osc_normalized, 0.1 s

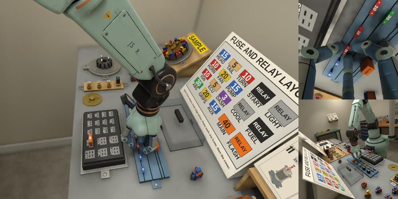R 432 151 31, -8 1 -100, 99 -9 -8, 18, tips 0 -17 146, 15 8 147, -15 8 146. Base. Camera 311 -172 520, 29 69 -66, 95 -31 9

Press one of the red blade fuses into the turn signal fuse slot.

[-0.001, -0.001, -0.003, 0.000, 0.000, 0.000, 0.74, 0.000, 0.000, 0.000, 0.000, 0.000, 0.000, 0.000, 0.000, 0.000, 0.000, 0.000, 0.000]
